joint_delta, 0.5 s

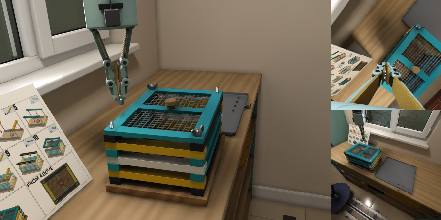R joints -1 32 115 -1 32 30, 707 14 241, 1 -1 -100, -47 -88 0, 2. Torso joints 252. Base. Camera 31 433 492, 71 -60 -37, -66 -75 -5

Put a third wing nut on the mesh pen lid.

R461502508515496421498
